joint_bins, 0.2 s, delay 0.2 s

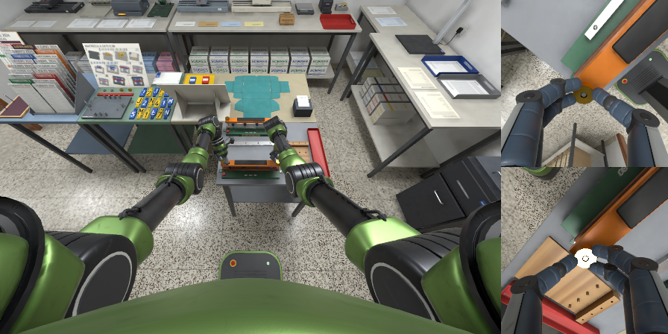R joints -12 40 38 -25 -109 -41, 626 -152 123, 0 1 -100, 63 77 1, 15, tips 0 -17 144, 12 17 145, -12 12 145. L joints -3 40 39 25 -109 41, 626 152 122, 1 1 -100, -80 -60 -1, 15, tips 0 18 144, 12 -12 145, -12 -16 146. Torso joints 832. Base. Camera 102 -2 961, 50 0 -87, 1 -100 0

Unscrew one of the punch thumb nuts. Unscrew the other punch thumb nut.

127 108 161 120 166 61 1 128 128 128 128 128 128 128 128 128 130 108 160 136 167 195 0 128 128 128 128 128 128 128 128 128 128 128 128 128
